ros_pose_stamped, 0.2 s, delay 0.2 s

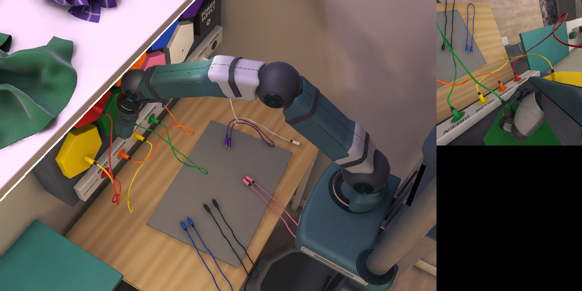R 708 133 436, 47 -50 -73, -5 81 -58, 2, tips 18 34 106, 19 56 108, 6 46 62. Base. Camera 95 682 1493, 27 -48 -83, -86 -51 1
pose: {position: {x: 0.7083, y: 0.1327, z: 0.4363}, orientation: {x: -0.096, y: 0.925, z: -0.293, w: 0.221}}
gripper: {position: 0.0017}
thumb: {thumb_x: 0.0184, thumb_y: 0.0342, thumb_z: 0.1062}
index: {index_x: 0.0187, index_y: 0.0560, index_z: 0.1079}
middle: {middle_x: 0.0062, middle_y: 0.0456, middle_z: 0.0624}
base: {forward: 0.0000, left: 0.0000, turn_left: 0.000}

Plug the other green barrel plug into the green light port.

pose: {position: {x: 0.7123, y: 0.1339, z: 0.4360}, orientation: {x: -0.096, y: 0.926, z: -0.291, w: 0.222}}
gripper: {position: 0.0003}
thumb: {thumb_x: 0.0195, thumb_y: 0.0472, thumb_z: 0.0990}
index: {index_x: 0.0217, index_y: 0.0430, index_z: 0.0988}
middle: {middle_x: 0.0062, middle_y: 0.0456, middle_z: 0.0625}
base: {forward: 0.0001, left: 0.0000, turn_left: 0.000}
